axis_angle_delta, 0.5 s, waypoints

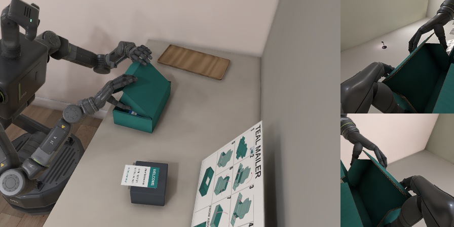R 630 -4 949, 86 42 -30, 3 54 84, 95, tips 15 -9 123, 20 96 126, 4 106 125, -13 107 122, -28 103 103. L 639 170 951, 87 -42 -27, -1 53 -85, 96, tips 16 9 122, 21 -104 125, 4 -106 126, -13 -107 121, -28 -104 102. Base. Camera 979 -756 1674, -17 68 -71, 96 28 4

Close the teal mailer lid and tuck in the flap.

right position: -1.9 -0.7 -1.0; rotation: -0.38 0.85 0.36 19.1; gripper: 9.1; thumb: 0.2 0.1 0.0; index: 0.1 -0.5 0.1; middle: 0.0 0.0 0.0; little: 0.0 0.2 0.0
left position: -1.9 4.3 0.9; rotation: -0.20 0.98 0.03 11.4; thumb: -0.1 0.2 0.1; index: 0.0 -0.2 0.0; middle: 0.0 0.0 0.0; ring: 0.0 0.0 0.0; little: 0.0 0.0 0.0
base: 0.0 0.0 0.0
